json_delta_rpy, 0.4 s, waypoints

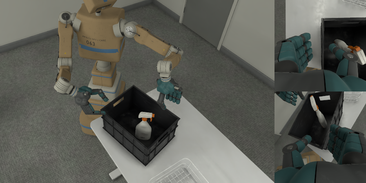R 624 176 298, -10 78 -62, 91 -18 -37, 63, tips 0 -46 180, 43 43 183, 14 43 183, -14 43 183, -43 43 183. L 496 578 278, 16 22 -96, 83 -55 1, 63, tips 0 46 180, 43 -43 184, 14 -43 184, -14 -43 184, -43 -43 184. Camera 1491 508 1458, -66 -9 -75, -17 98 4

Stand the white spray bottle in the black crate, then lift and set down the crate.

{"right": {"position": {"x": -22.0, "y": -16.0, "z": 11.9}, "rotation": {"roll": 0.2, "pitch": 0.3, "yaw": 0.4}, "grip": 0.41, "thumb": {"thumb_x": 0.0, "thumb_y": -0.5, "thumb_z": 0.1}, "index": {"index_x": 0.0, "index_y": 0.8, "index_z": -0.3}, "middle": {"middle_x": 0.0, "middle_y": -0.2, "middle_z": -0.3}, "ring": {"ring_x": 0.0, "ring_y": -0.2, "ring_z": -0.3}, "little": {"little_x": 0.0, "little_y": 0.9, "little_z": 0.2}}, "left": {"position": {"x": -10.6, "y": -7.4, "z": 3.9}, "rotation": {"roll": -0.4, "pitch": 0.3, "yaw": 0.0}, "grip": 0.41, "thumb": {"thumb_x": 0.0, "thumb_y": 0.5, "thumb_z": 0.0}, "index": {"index_x": 0.0, "index_y": -1.0, "index_z": 0.0}, "middle": {"middle_x": 0.0, "middle_y": -1.0, "middle_z": 0.0}, "ring": {"ring_x": 0.0, "ring_y": -1.0, "ring_z": 0.0}, "little": {"little_x": 0.0, "little_y": -1.0, "little_z": 0.0}}}
